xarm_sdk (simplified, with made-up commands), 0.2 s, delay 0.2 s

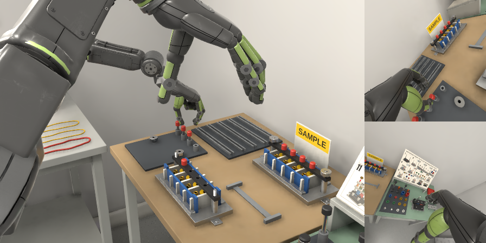R 424 -219 1335, 0 0 -100, 100 0 0, 96, tips 15 -12 123, 21 106 124, 4 106 125, -13 107 122, -28 104 102. L 469 500 952, 0 -1 -100, -100 -2 0, 28, tips 15 -25 125, 23 -68 126, 6 -68 125, -10 -40 66, -21 -39 60. Base. Camera 345 -737 1542, 7 90 -43, 99 -10 -3
right.set_servo_cartesian([423.9, -218.6, 1334.7, -179.9, 0.1, 89.9])
right.set_gripper_position(850)
right.move_thumb(15.0, -12.0, 123.1)
right.move_index(21.1, 105.6, 124.2)
right.move_middle(4.0, 106.3, 125.3)
right.move_ring(-12.5, 106.7, 121.6)
right.move_little(-28.1, 104.4, 102.2)
left.set_servo_cartesian([468.7, 499.7, 952.4, -179.9, -0.5, -88.8])
left.set_gripper_position(248)
left.move_thumb(15.0, -25.2, 124.7)
left.move_index(23.3, -68.2, 125.8)
left.move_middle(5.9, -68.3, 125.2)
left.move_ring(-10.0, -40.3, 65.9)
left.move_little(-21.2, -39.3, 59.6)
base.move(0.0, 0.0, 0.0)

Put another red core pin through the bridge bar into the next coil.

right.set_servo_cartesian([423.9, -218.9, 1334.7, -179.9, 0.0, 89.9])
right.move_thumb(14.9, -12.0, 123.1)
left.set_servo_cartesian([470.4, 508.8, 935.5, -179.7, -0.2, -88.8])
left.set_gripper_position(249)
left.move_thumb(15.1, -25.0, 124.7)
left.move_ring(-10.1, -41.1, 66.0)
left.move_little(-21.0, -38.7, 59.8)
base.move(0.1, 0.2, 0.0)
